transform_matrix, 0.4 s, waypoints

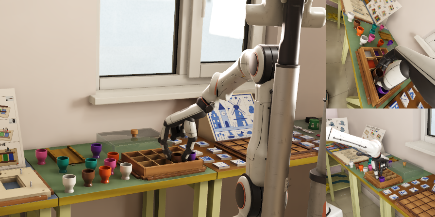R 495 -164 839, 2 1 -100, 90 43 3, 31, tips 21 39 176, 34 91 178, 9 91 178, -14 61 79, -31 59 72. Base. Camera -564 1143 1382, 64 -74 -22, -75 -66 4
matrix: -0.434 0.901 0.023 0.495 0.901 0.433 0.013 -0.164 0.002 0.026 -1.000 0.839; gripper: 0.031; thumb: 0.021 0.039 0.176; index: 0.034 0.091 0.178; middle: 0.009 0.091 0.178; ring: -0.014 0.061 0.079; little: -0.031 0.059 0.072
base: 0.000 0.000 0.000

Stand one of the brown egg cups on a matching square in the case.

matrix: -0.434 0.901 0.024 0.495 0.901 0.434 0.014 -0.164 0.002 0.028 -1.000 0.843; gripper: 0.037; thumb: 0.022 0.035 0.176; index: 0.034 0.095 0.177; middle: 0.009 0.094 0.177
